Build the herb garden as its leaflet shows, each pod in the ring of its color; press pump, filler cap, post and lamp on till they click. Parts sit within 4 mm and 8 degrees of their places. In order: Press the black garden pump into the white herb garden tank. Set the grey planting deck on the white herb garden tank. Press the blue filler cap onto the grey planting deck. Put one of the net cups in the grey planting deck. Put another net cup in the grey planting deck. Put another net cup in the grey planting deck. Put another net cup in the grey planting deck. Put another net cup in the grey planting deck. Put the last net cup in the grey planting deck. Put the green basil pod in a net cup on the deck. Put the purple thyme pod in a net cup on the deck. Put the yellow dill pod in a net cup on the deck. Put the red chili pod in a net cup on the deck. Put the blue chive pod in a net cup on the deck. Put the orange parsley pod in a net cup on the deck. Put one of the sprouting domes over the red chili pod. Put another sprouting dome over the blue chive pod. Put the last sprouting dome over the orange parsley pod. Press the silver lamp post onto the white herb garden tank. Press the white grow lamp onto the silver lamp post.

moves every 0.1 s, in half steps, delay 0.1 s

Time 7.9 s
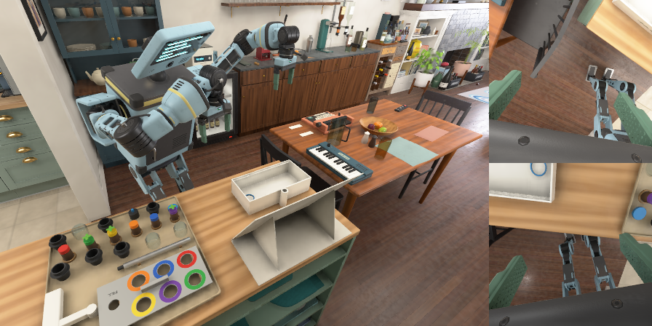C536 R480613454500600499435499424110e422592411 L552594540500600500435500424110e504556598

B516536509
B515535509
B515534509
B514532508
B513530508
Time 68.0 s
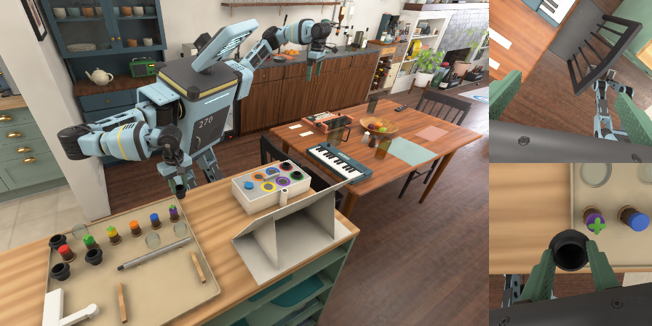C536 R447653421500600500426500433037e370605420 L594594575500600500442500419110e543556630

R602494531e615522453
R601494534e616514464
R601492534e618514474
R601494534500498500500e617512484
R602496531
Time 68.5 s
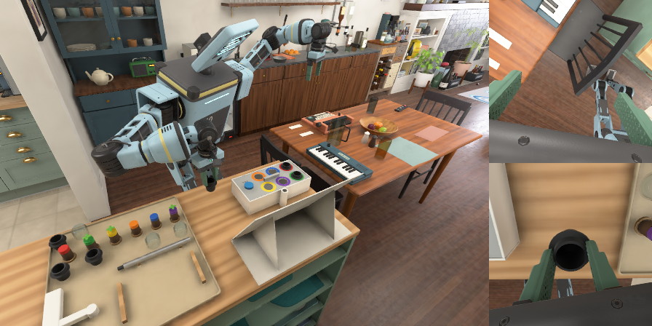C536 R475652430500600500426500433037e402611408 L594594575500600500442500419110e543556630

R602496531
R601498534502498499500
R601498534
R601498534499498498500
R602500531
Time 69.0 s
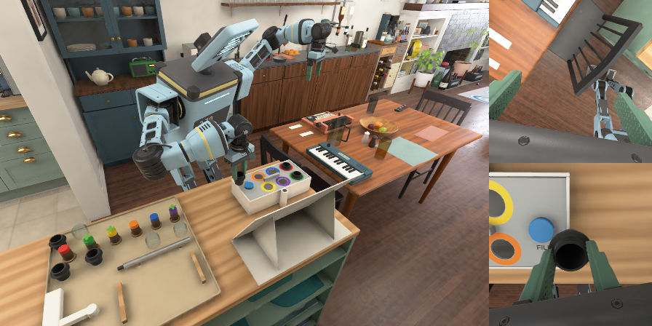C536 R503651439499600500427500431037e434613410 L594594575500600500442500419110e543556630

R602500531499498498500e593490535
R602500531
R600500532
R600500532499498498500
R594506528
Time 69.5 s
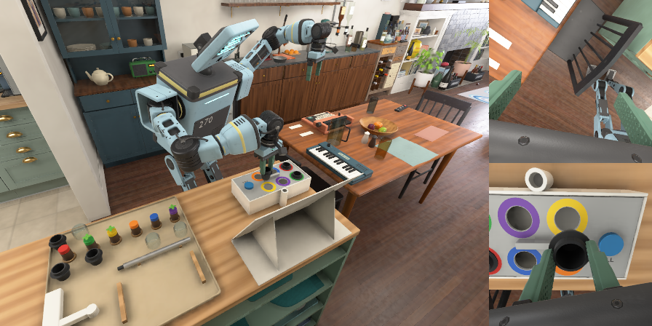C536 R530651448499600500428499431037e460612420 L594594575500600500442500419110e543556630

R576520523
R549524514
R520514504
hold
hold
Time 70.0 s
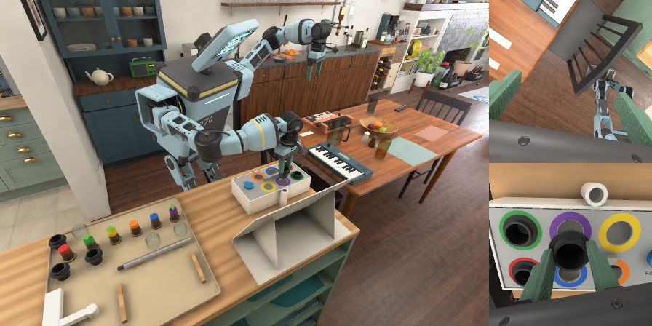C536 R547654454500600499429499430037e474612432 L594594576500600500442500419110e543556630

hold
R502520499
R502538499
R501546497
R501544497e496516497
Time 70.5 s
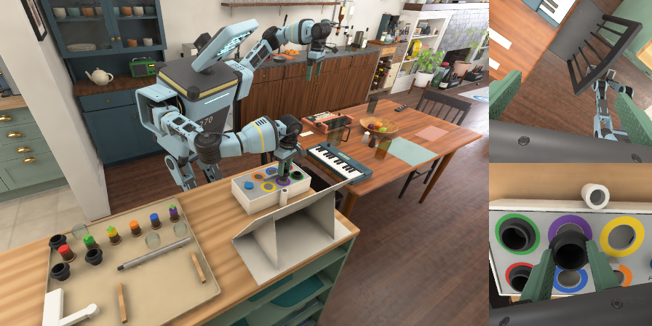C536 R547658453500600499429500430037e474614432 L594594576500600500442500419110e543556630

R500540500
R500532500
R500518500
hold
hold
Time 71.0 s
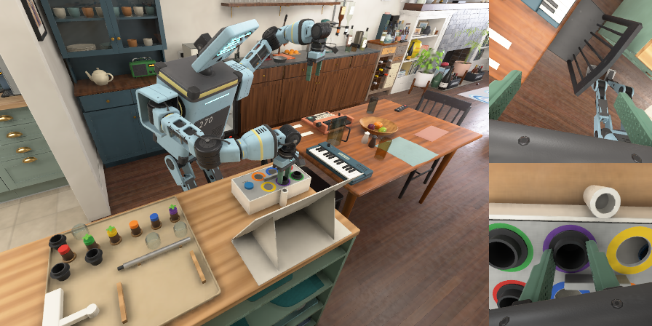C536 R547667453500600499429500430037e473618432 L594594576500600500442500419110e543556630

R500500500500498500515
hold
hold
R500500500
R500492500
R500478500
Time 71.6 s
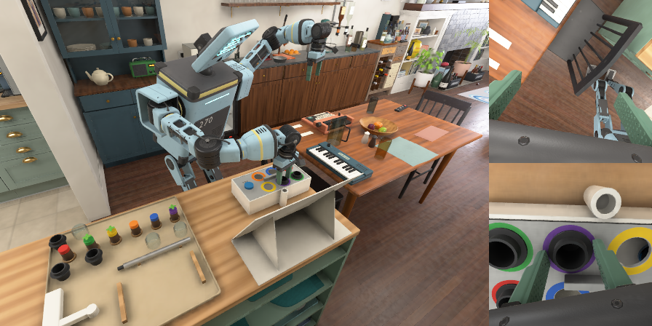C536 R547667453500600499429500429052e473618432 L594594575500600500442500419110e543556630

R482466491
R449466473500502500500
R422476458
R408490451e415500439
R402500449501502502500e408500442
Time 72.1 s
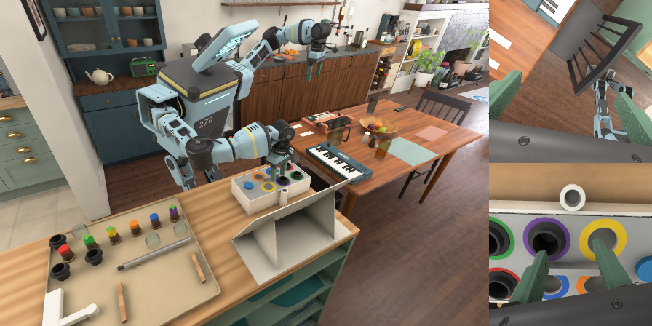C536 R538660448501600499429500430052e465616424 L594594576500600500442500419110e543556630

R402500449
R402502449
R402500449
R401502448501502502500
R401502448
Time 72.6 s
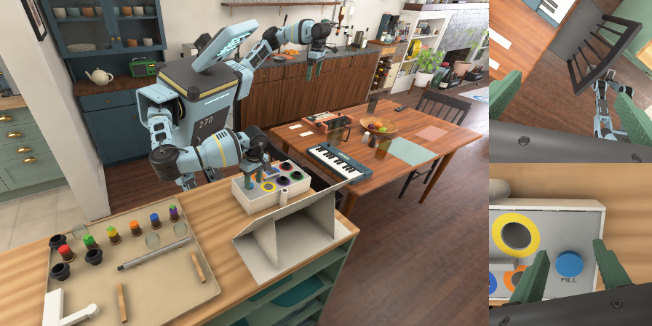C536 R512660434500600499428500431052e438617411 L594594576500600500442500419110e543556630

R404502449500502500500
R404502449e392486492
R402502449501502502500e391482499
R402502449
R403504451
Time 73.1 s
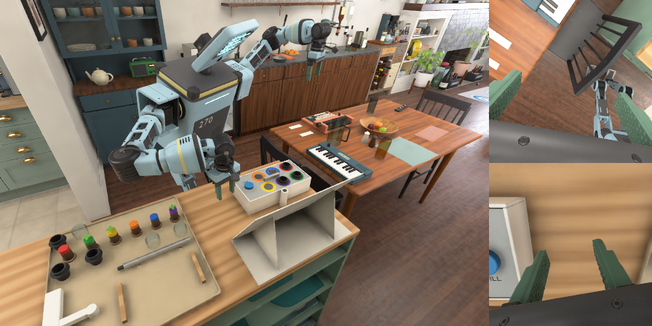C536 R485661420501600500427500432052e409614408 L594594576500600500442500419110e543556630

R404504449500502500500
R404504449
R402504449
R402502449
R404502449500502500500
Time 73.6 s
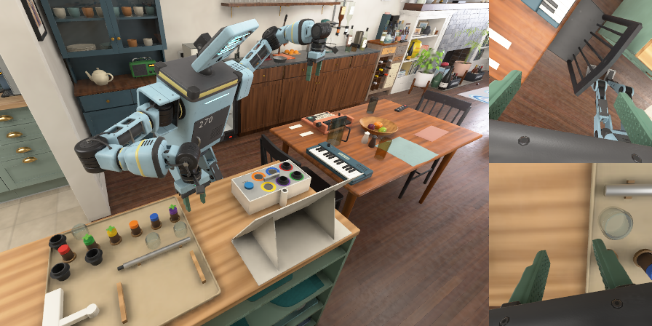C536 R458662406500600500426500433052e381610414 L594594575500600500442500419110e543556630

R404504449
R404504449499502503500
R404504449
R402504449500502500500e448484543
R402504449
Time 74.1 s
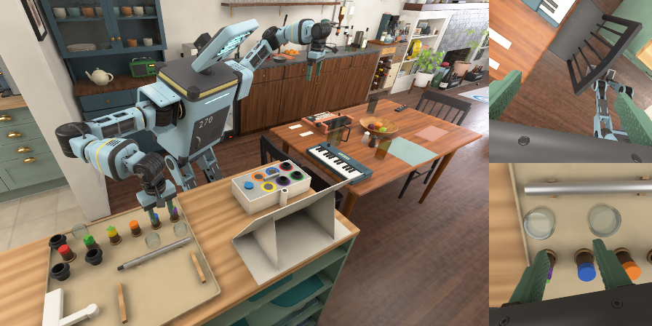C536 R432663392500600500425500434052e363603426 L594594576500600500442500419110e543556630

R404504449500502500500
R402504449
R404504449498502501500
R404504449
R403504451e488502512
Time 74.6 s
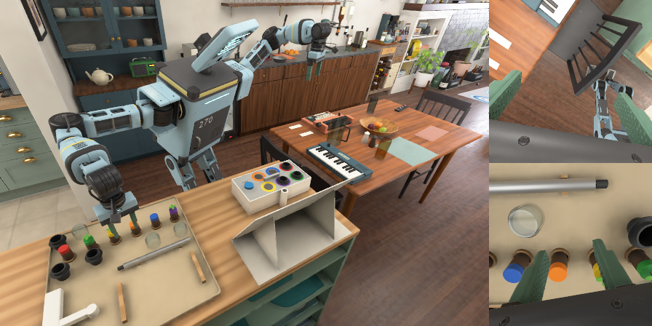C536 R406664378501600500424500435052e353599435 L594594576500600500442500419110e543556630

R409506455500502500500
R422508458
R445508469
R476506487
hold
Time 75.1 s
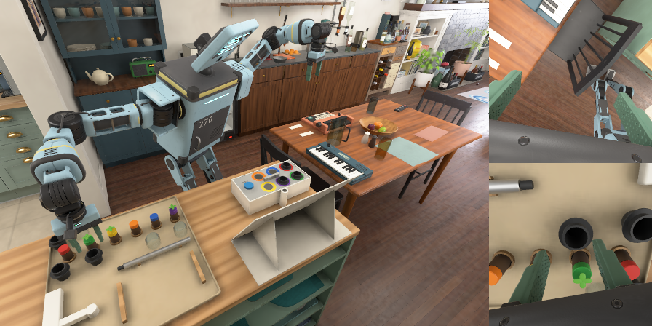C536 R384666366501600500423501436052e352599436 L593594575500600500442500419110e543556630

hold
hold
hold
R501522497
R500544496
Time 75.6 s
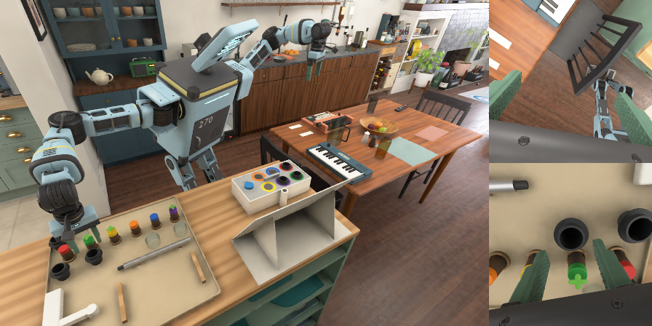C536 R383666366501600500423500436052e352599436 L594594576500600500442500419110e543556630

R500552496
R499546498
R500528500
R500510500
hold
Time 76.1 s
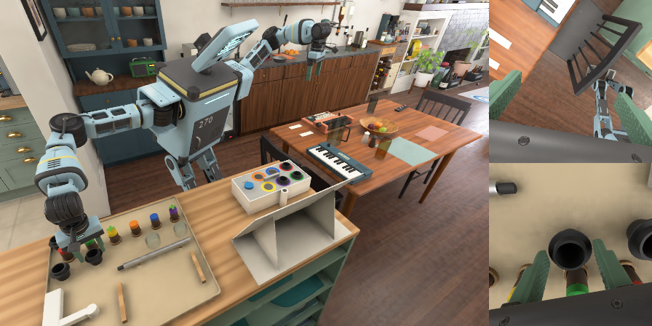C536 R383677366500600500423500436052e354600434 L594594575500600500442500419110e543556630

hold
R500500500500500500460
R500500500500500500460
R500500500500500500460
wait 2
R500500500500500500460
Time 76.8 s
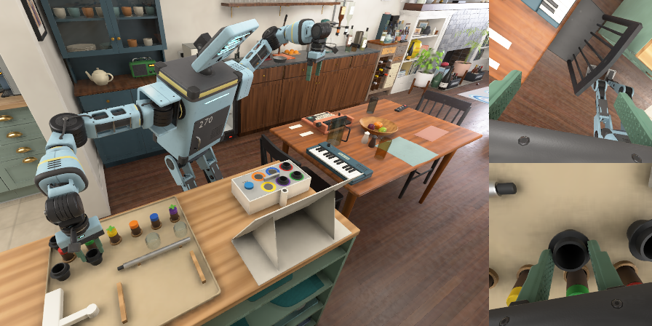C536 R383677366501600500423500436035e354600434 L594594576500600500442500419110e543556630

hold
hold
R500494500
R500466500
R503434501
R507412505e490496511
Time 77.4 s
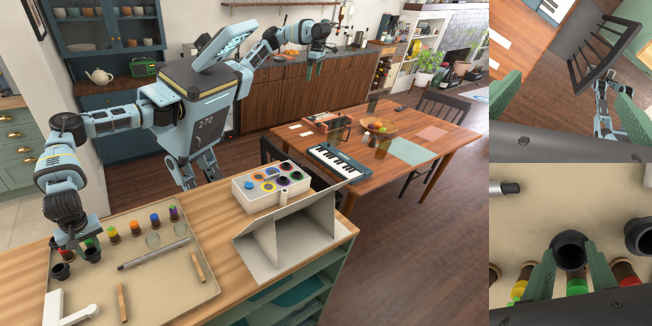C536 R383672366501600500423500436034e353600435 L594594575500600500442500419110e543556630

R517406512
R545428529
R573462549
R586484558
R589494559502498499500
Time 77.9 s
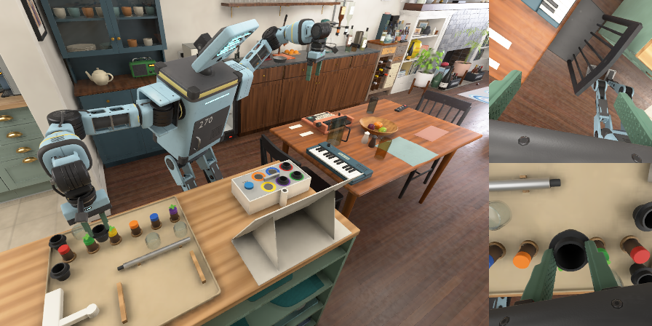C536 R395655373500600499423500436034e351598438 L594594576500600500442500419110e543556630

R591498560e509508487
R591498560e516514479
R591498560500498500500
R589498561
R592496562502498499500
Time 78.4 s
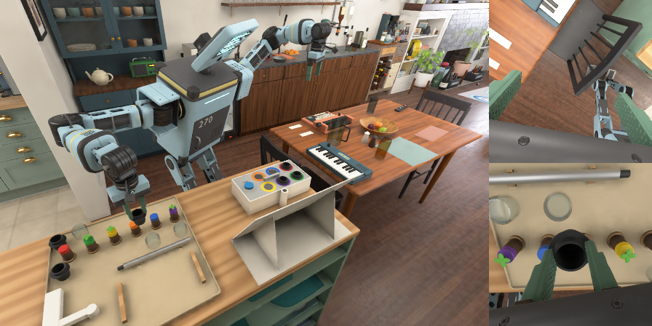C536 R419654390500600499424499435034e354599434 L594594575500600500442500419110e543556630

R592496562502498499500
R589498559
R591498560
R591496560502498499500
R591496560
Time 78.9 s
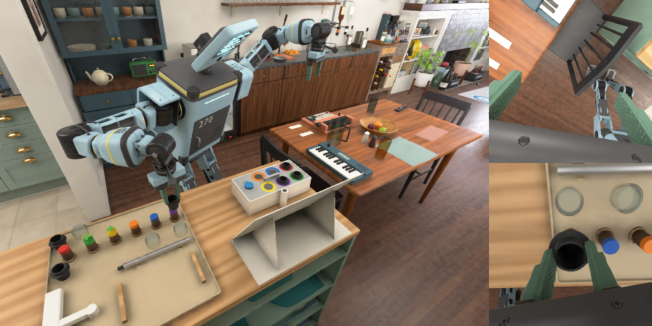C536 R444652407500600500425500434034e366604423 L594594575500600500442500419110e543556630

R589496561500498500500
R589496561
R589498559e598518464
R590496559502498499500
R591496560
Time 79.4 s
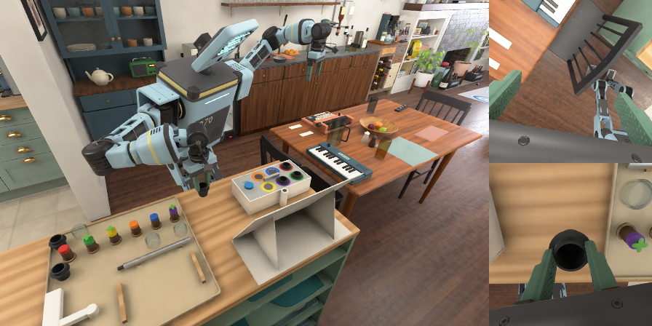C536 R469652423500600499426499433034e391611411 L594594575500600500442500419110e543556630

R589496561
R589498561499498498500
R589498561e613504503
R589498561500498500500e609486510
R591498560e606482518
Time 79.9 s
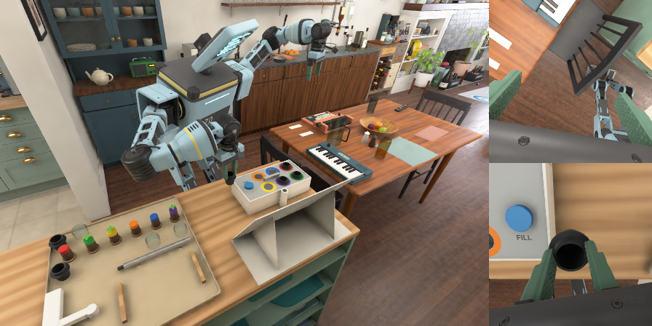C536 R493651440500600500427500432034e422614408 L594594575500600500442500419110e543556630

R591500560e605490525
R589500561501498497500
R589500561
R591498560499498498500
R589502559500498500500
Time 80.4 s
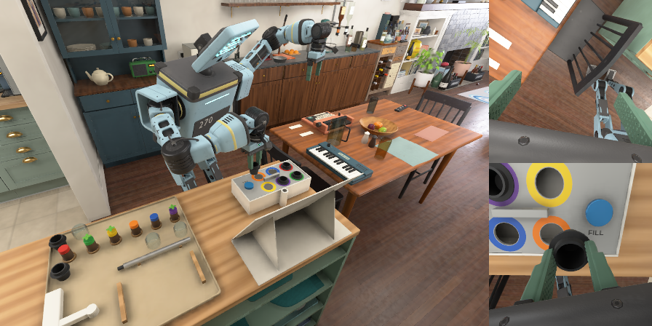C536 R518650457500600500428500431034e451612415 L594594575500600500442500419110e543556630

R587504560
R575514550
R558524537499498498500e547502542
R529518519
R509506505
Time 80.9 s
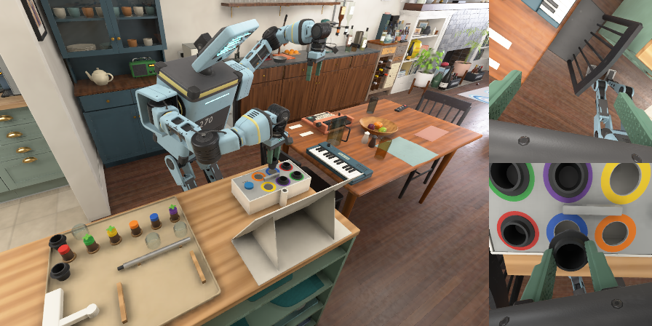C536 R537654470499600499429499430034e472612430 L594594576500600500442500419110e543556630

hold
hold
R500520500
R500540500
R499548498
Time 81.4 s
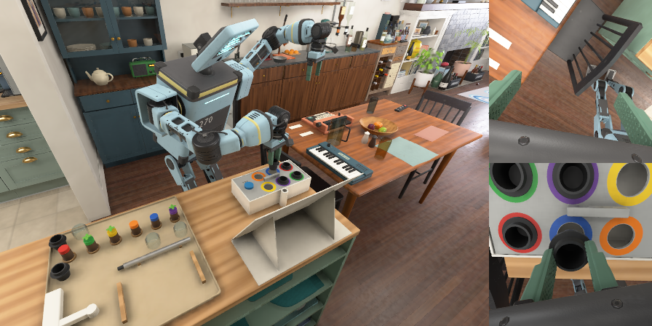C536 R538657470500600500429500430034e472613430 L594594576500600500442500419110e543556630

R499544498
R500540500
R500530500
R500518500
hold
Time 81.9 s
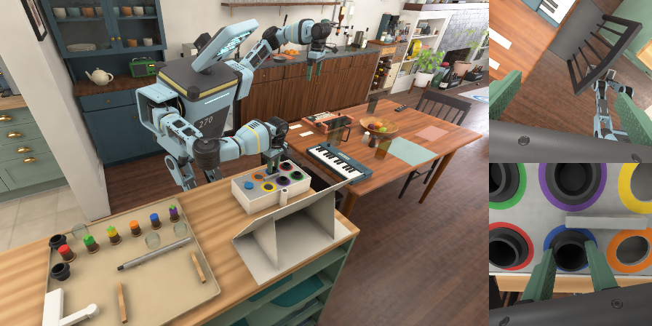C536 R538667470500600500429500430034e471619430 L594594576500600500442500419110e543556630

hold
R500502500500500500517
hold
hold
hold
R500496500
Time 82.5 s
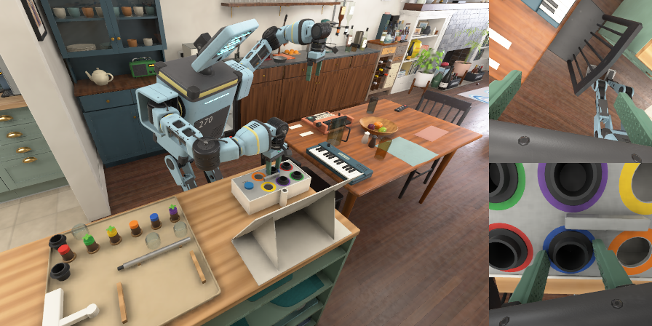C536 R538668470500600500429500430051e471619430 L594594575500600500442500419110e543556630

R500484500
R495470498
R468466480
R440470458e445484451
R419484443500502500500e423490442
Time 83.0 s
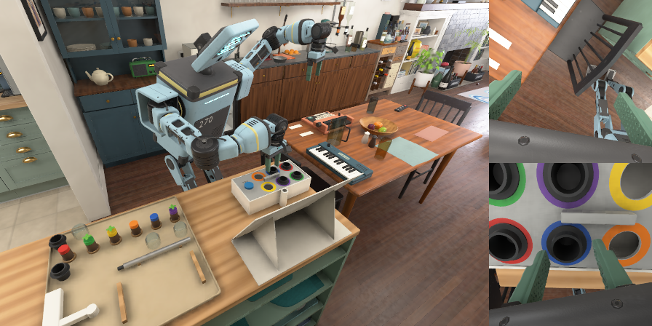C536 R535662468500600500429500430051e469617428 L594594576500600500442500419110e543556630

R411496439e412498442
R408500438
R409502440501502502500
R409500440
R408500438
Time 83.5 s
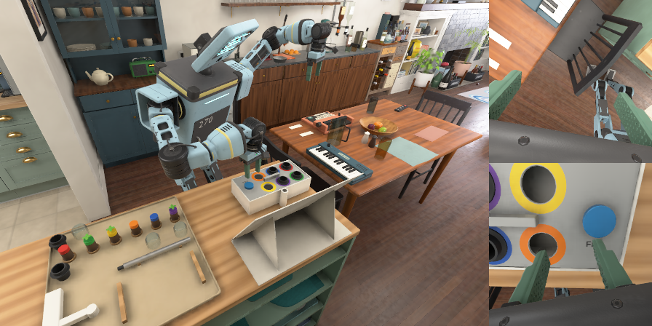C536 R512660452501600500428500431051e445616413 L594594575500600500442500419110e543556630

R409500440
R409502440501502502500
R409502440e387484492
R408502438
R411502439
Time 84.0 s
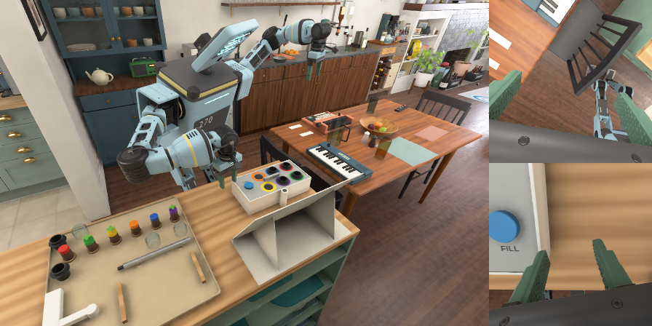C536 R486661436500600500427500432051e414615408 L594594575500600500442500419110e543556630

R411504439498502501500
R411502439
R408504438
R409504440501502502500
R409504440
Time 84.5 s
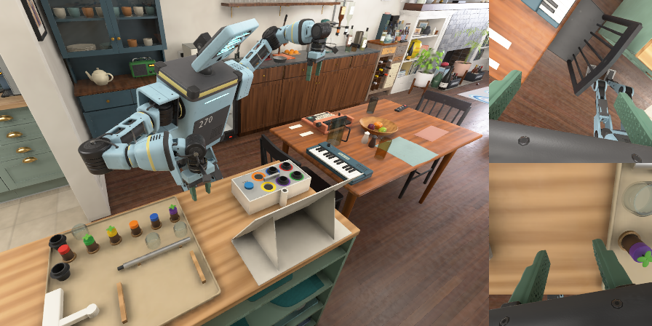C536 R462661419501600500427500432051e384610413 L594594576500600500442500419110e543556630

R411504439
R411504439500502500500
R409502440e438480546
R408502438e444486545
R411502439e455490540
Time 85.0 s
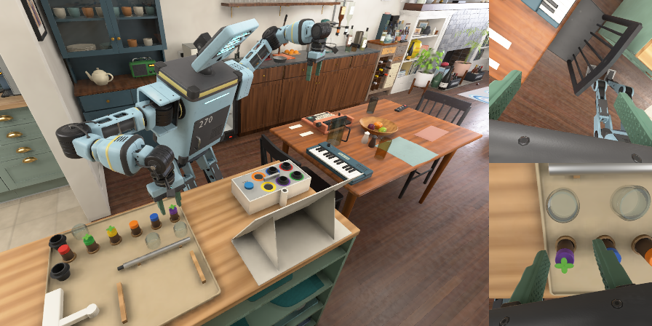C536 R437663402500600500425500433051e363603425 L594594576500600500442500419110e543556630

R408502438498502501500
R409506440
R409506440500502500500
R411504439
R408502438498502501500
